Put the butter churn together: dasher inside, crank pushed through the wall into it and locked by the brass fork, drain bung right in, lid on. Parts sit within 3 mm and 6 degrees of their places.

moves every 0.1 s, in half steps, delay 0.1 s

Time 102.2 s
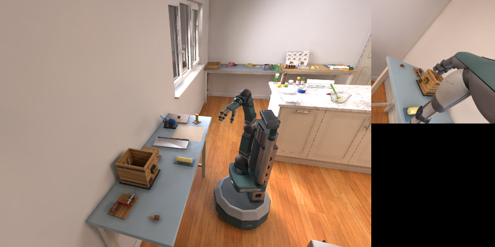C530 R561641503464588469428452450096t515488623i521606624m504606625e624693556

hold
R500498500
R500490500e500492500
R500482500e502480502
R500472500e502472502
R500464500e502464502
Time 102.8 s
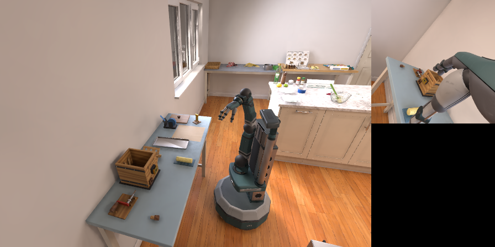C530 R561639503464588469428452450096t515488623i521606624m504606625e624689556

R500456500e498456498
R500450500e491454493
R500446500e480454486
R498450500e487456491
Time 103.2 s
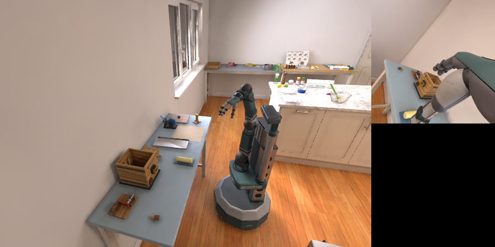C530 R561629503464588469428452450096t515488623i521606624m504606625e622680554

R500456500e500456500
R500456500e500456500
R500458500e502456502
R500458500e500456500
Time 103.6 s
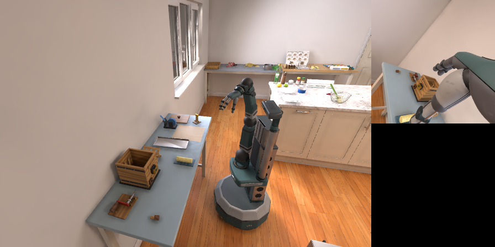C530 R561620503464588469428452450096t515488623i521606624m504606625e621673554

R502458502e502458502
R500456500e498458498
R498458500e500458500
R500460500e502458502
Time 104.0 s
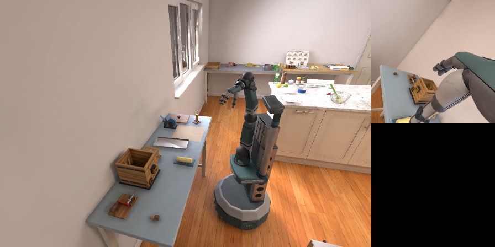C530 R561611503464588469428452450096t515488623i521606624m504606625e621664554

R500456500e500458500
R500458500e502456502
R498456500e500456500
R500454502e498456498
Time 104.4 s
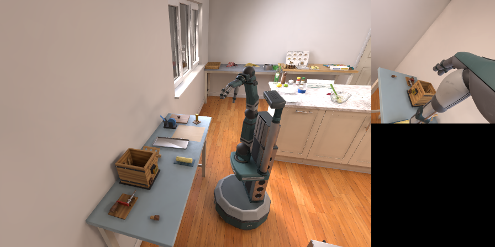C530 R561603503464588469428452450096t515488623i521606624m504606625e621655554

R500458500e502456502
R500460500e504458504
R502458500e502458502
R500458500e502458502
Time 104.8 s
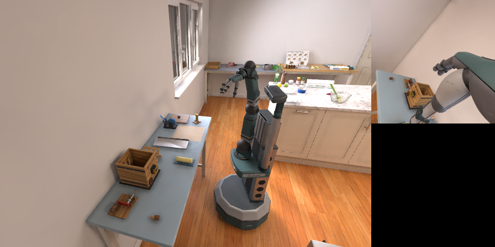C530 R561592503464588469428452450096t515488623i521606624m504606625e621644554

R500458500e500456500
R500456502e500458500
R498456500e498456498
R498456498e500456500
